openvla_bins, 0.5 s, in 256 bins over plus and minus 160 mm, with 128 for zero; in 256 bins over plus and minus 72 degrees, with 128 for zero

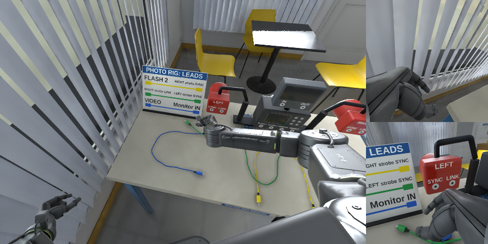R 83 -1 782, -53 8 84, 68 -55 48, 16, tips 13 19 105, 13 59 105, 5 36 63, -8 34 55, -18 33 50. L -351 242 522, 37 -12 92, 93 15 -35, 15, tips 12 -20 104, 12 -59 105, 6 -37 63, -8 -34 56, -18 -33 50. Base. Head -15 50. Camera 685, 0 -64 -77

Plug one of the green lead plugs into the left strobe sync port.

124 133 139 128 128 128 49 128 128 128 128 128 128 128 128 128 128 128 128 128 128 128 128 128 128 128 128 128 49 128 128 128 128 128 128 128 128 128 128 128 128 128 128 128 128 128 128 128 128
